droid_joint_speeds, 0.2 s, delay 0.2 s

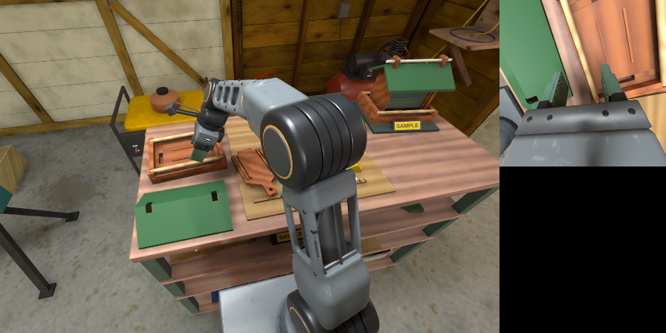R joints -14 22 93 30 59 -85, 524 199 963, 4 45 -89, 100 -9 0, 56. Torso joints 401. Base. Head -12 48. Camera 17 150 1427, 65 -14 -74, -21 -98 0

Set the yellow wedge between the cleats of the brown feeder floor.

[0.38, -0.29, 0.32, 0.02, -0.14, 0.29, 0.40, 0.000, 0.000, 0.000, 0.00, 0.00, 0.00]
